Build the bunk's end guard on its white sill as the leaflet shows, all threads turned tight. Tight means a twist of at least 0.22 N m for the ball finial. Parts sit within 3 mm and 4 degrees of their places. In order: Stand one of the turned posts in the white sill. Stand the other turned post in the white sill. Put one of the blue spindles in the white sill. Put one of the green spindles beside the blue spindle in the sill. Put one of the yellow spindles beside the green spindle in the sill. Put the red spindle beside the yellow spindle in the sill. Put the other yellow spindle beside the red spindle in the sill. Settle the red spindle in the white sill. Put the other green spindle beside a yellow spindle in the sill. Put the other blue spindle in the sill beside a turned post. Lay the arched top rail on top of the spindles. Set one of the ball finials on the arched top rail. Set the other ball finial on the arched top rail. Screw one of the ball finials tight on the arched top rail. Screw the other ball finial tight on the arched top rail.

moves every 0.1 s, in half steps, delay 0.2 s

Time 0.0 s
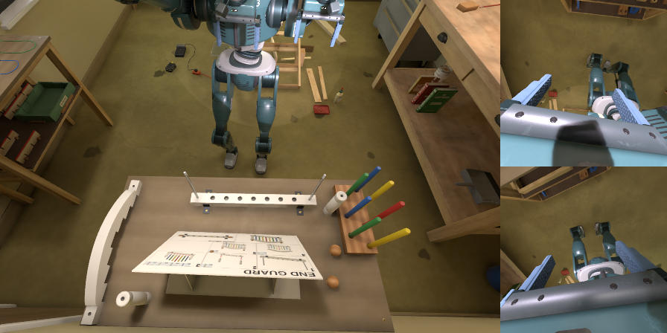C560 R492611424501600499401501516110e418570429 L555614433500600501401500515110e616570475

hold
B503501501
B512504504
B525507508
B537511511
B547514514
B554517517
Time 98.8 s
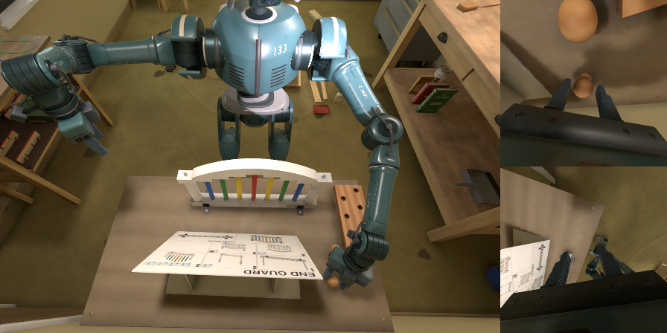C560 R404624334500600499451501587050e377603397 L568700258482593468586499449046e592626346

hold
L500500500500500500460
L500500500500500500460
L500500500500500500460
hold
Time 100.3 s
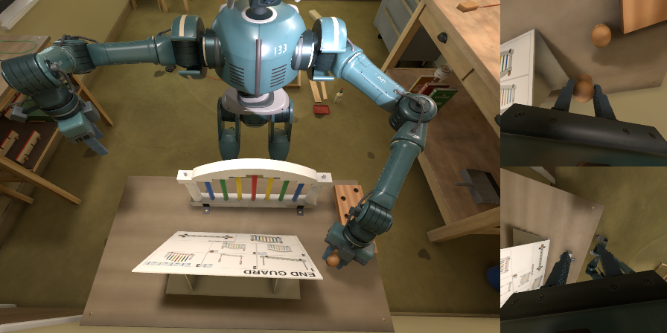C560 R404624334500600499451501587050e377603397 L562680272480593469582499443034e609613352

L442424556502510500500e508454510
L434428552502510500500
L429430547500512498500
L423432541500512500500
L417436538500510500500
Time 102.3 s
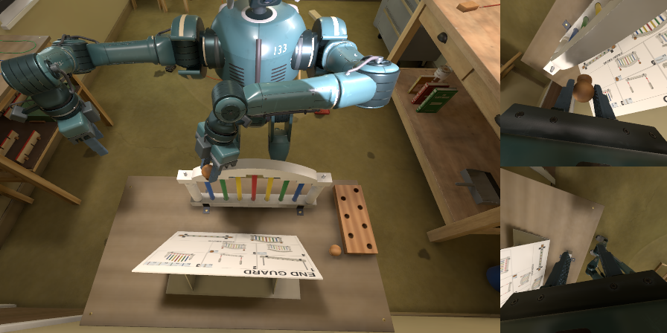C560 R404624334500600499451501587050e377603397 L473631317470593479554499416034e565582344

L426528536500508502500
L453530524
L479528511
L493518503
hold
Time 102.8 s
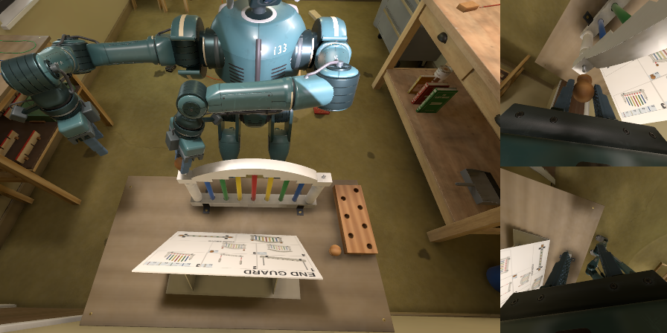C560 R404624334500600499451501587050e377603397 L455639326468593481549499413034e548585345

hold
hold
L500512498
L500524498
L500526500
L500522500
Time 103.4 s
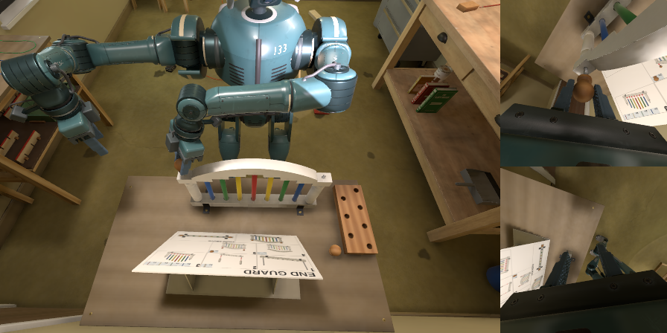C560 R404624334500600499451501587050e377603397 L454641326468593481549499413034e547587345

L500518500
L500516500
L500510500
hold
L500502500
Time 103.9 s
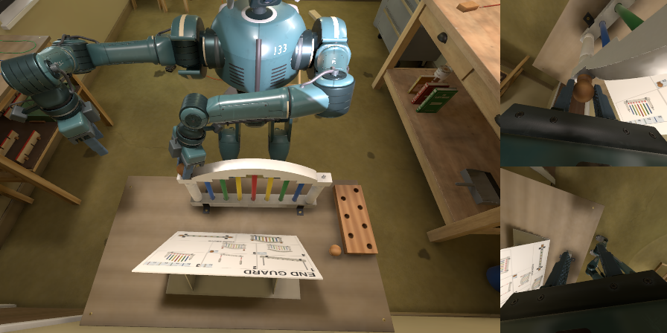C560 R404624334500600499451501587050e377603397 L454647326468593481549499413034e547589344

hold
L500502500500500498514
hold
hold
hold
L500494500
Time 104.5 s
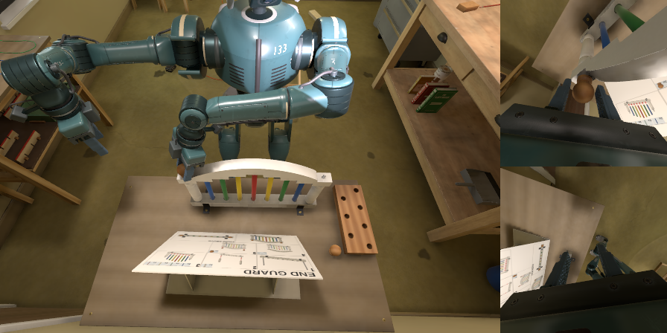C560 R404625334500600499451501587050e377603397 L454647326469593481549499413048e546589344

L500472500
L504450499500498502506
L520448494504492501500
L539456491508484502500
L557468485512474501500
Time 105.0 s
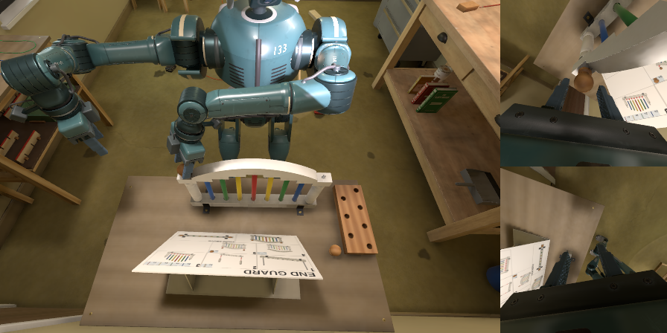C560 R404624334500600499451501587050e377603397 L455641326468593481550499413054e547587345

L569472479514466501500e555476501
L573478476514464501500
L576482475514464501500
L576486475515464499500
L576490475515462499500
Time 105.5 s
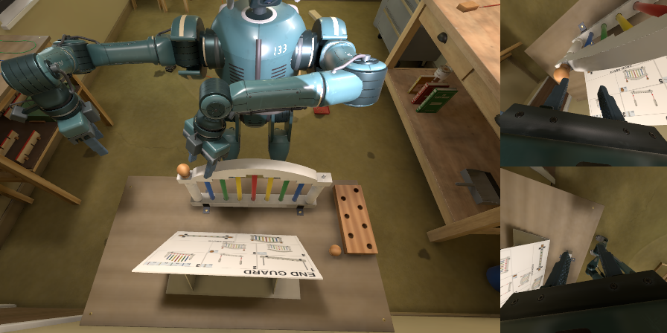C560 R404624334500600499451501587050e377603397 L471633321471594483571509430054e559581345

L574496472512462501500
L575500470512464501500
L573506468513464499500
L571512467513464499500
L572520465511462498500
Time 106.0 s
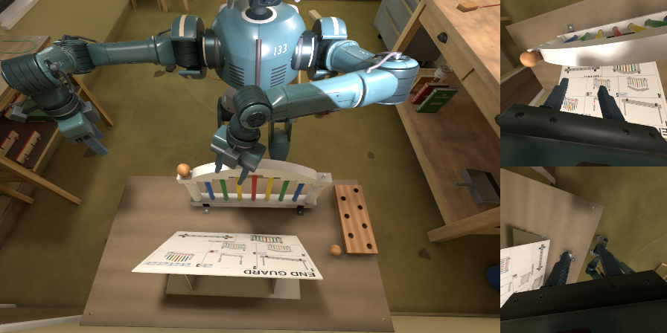C560 R404624334500600499451501587050e377603397 L491631313476596486590516459054e574581345

L572526465511462498500
L569532469511462498500
L568536471511462498500
L568538471511462498500
L566540470511462498500
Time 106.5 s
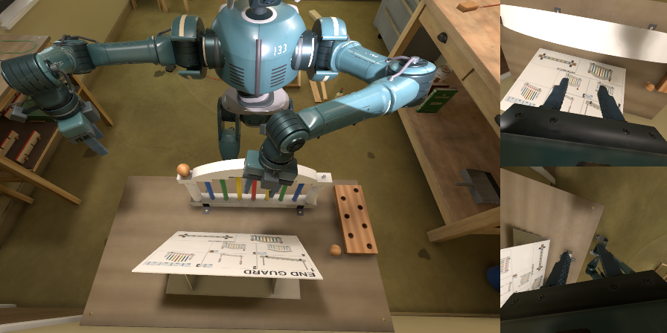C560 R404624334500600499451501587050e377603397 L510638305482598488598518494054e585583347

L566542472509462498500
L566544474509462498500e527512506
L565546476509462498500
L563548476507462497500
L565550476507462497500
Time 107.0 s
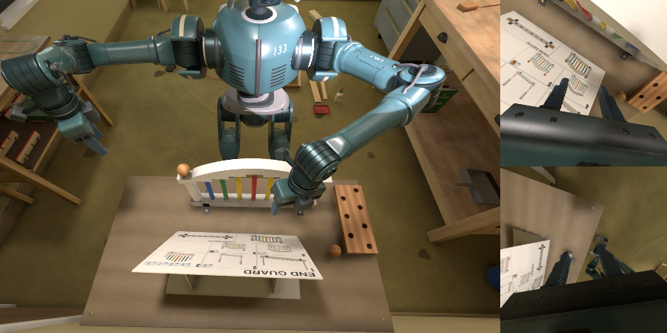C560 R404624334500600499451501587050e377603397 L528649298487599491594515530054e594588348

L565548476507462497500
L563548476507462496500
L563550478507462496500
L563552478507462497500
L563552478505462497500
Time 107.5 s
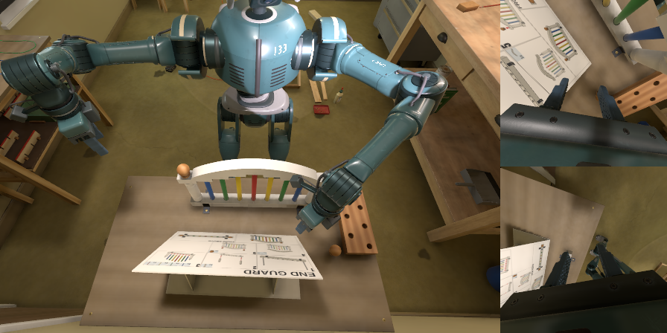C560 R404624334500600499451501587050e377603397 L545662292492600494578510562054e600593349

L563552478505462495500
L563552478505462495500
L563550478505462495500
L563550478503462495500
L558550481503464497500
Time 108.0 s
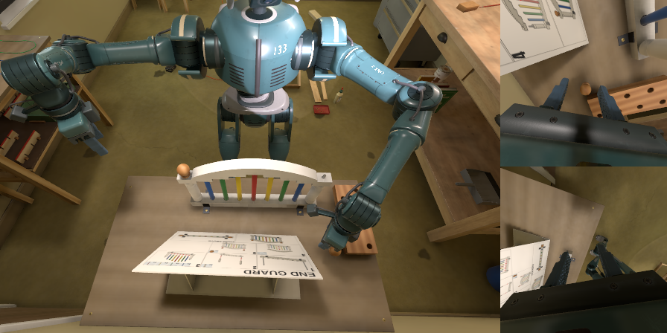C560 R404624334500600499451501587050e377603397 L561675286497600497552504585054e602600349

L551548483503468497500
L534542487503478497500
L516536493500490498500
L505522497
hold
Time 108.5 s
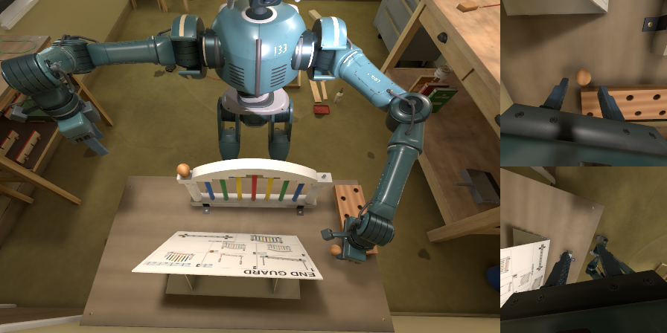C560 R404624334500600499451501587050e377603397 L574687282500600500528500596054e601608348

hold
hold
hold
L500516500
L500534502500500500492
L500544502
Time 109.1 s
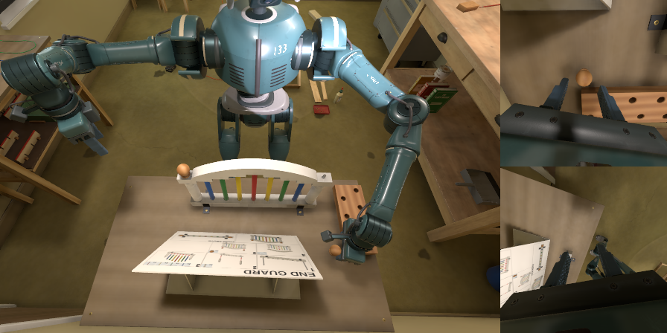C560 R404624334500600499451501587050e377603397 L574689281501600499528500596054e601609347

L498542500
L500536500
L500526500
L500514500
hold
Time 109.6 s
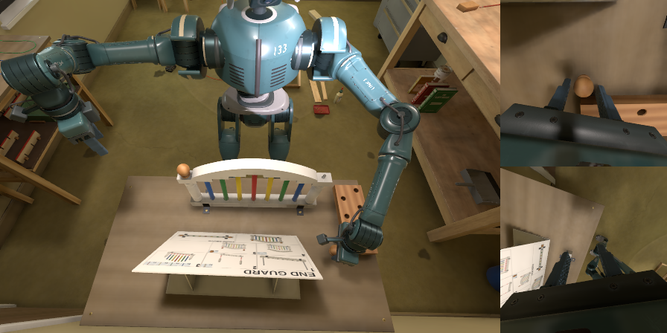C560 R404624334500600499451501587050e377603397 L574700282501600500528500596046e599615347

hold
L500500500500500500460
L500500500500500500460
L500500500500500500460
L500500500500500500465
R502500500500500500496 L500496500
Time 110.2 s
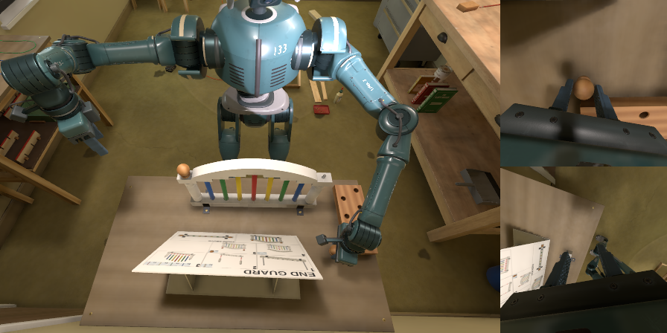C560 R404624334500600499451501587050e377603397 L574701282501600500528500596035e598616346

R511500498500490500500 L499474504e504474499
R521500497500480500500 L496446509500498500500e516456504
R532498495500470500500 L491420522500494500500e531446516
R541498493500464500500 L487410538500490500500e540438524
R545500494500460500500e509488479 L486402544500490500500e539436528
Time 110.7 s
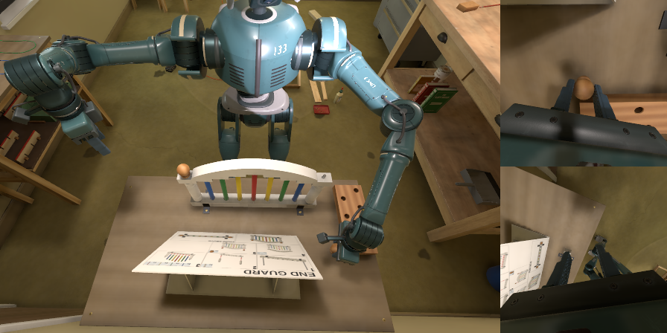C560 R406625334500600499445501584046e377602396 L574695282501600499527500596034e600611347

R543502494500460500500 L483402547502490500500
R543500494500460500500 L480402551502490500500
R543502494500460500500 L479404553502490500500
R543502494500460500500 L479406557502490500500
R543500492500462500500 L478410561500490500500
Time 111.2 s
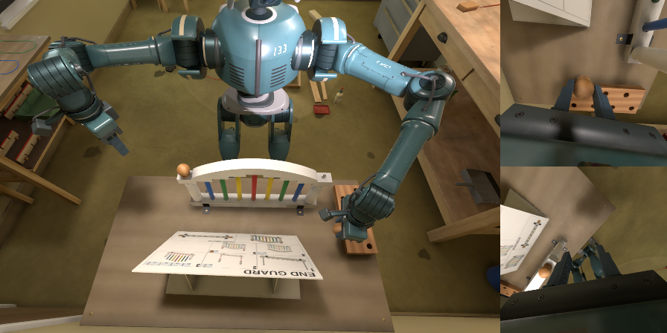C560 R417624332500600499420500560046e379600390 L569670294501600499518501598034e609595354

R543500492500460500500 L476414566500488498500
R543502494500460498500 L475420570502488499500
R543504494500460498500 L473428572502490500500e513460532
R543504494500462500500e513484480 L473438574502490500500
R543502494498462500500e515480481 L475454564500492500500
